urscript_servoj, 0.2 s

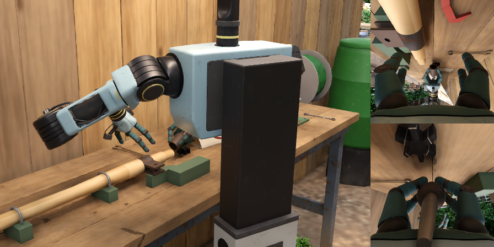R joints 63 30 -80 57 -68 73 -4, 523 -106 63, -21 59 -78, -94 -35 0, 12, tips 19 -15 128, 19 12 128, -19 25 130, -19 -27 130. L joints 35 55 -51 118 73 -63 -112, 440 109 134, 18 -53 -83, 95 33 0, 112, tips 19 64 131, 19 -64 131, -19 -64 131, -19 64 131. Torso joints 789. Base. Camera -994 736 681, 83 -48 -30, -50 -87 0
servoj([1.0977, 0.5153, -1.3900, 0.9930, -1.1865, 1.2738, -0.0750]) # right
rq_move(228) # right
set_thumb([0.019, -0.015, 0.128]) # right
set_index([0.019, 0.012, 0.128]) # right
set_middle([-0.019, 0.025, 0.130]) # right
set_ring([-0.019, -0.027, 0.130]) # right
servoj([0.6176, 0.9585, -0.8857, 2.0571, 1.2796, -1.0937, -1.9615]) # left
rq_move(0) # left
set_thumb([0.019, 0.064, 0.131]) # left
set_index([0.019, -0.064, 0.131]) # left
set_middle([-0.019, -0.064, 0.131]) # left
set_ring([-0.019, 0.064, 0.131]) # left
set_torso([0.789])
set_base([0.000, 0.000, 0.0000])

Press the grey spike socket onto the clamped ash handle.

servoj([1.0430, 0.5581, -1.3482, 1.0319, -1.1145, 1.2830, -0.1196]) # right
rq_move(255) # right
set_thumb([0.019, -0.013, 0.127]) # right
set_index([0.019, 0.005, 0.125]) # right
set_middle([-0.019, 0.001, 0.121]) # right
set_ring([-0.019, 0.000, 0.120]) # right
set_thumb([0.019, 0.064, 0.130]) # left
set_ring([-0.019, 0.063, 0.131]) # left
set_base([0.000, 0.000, -0.0001])
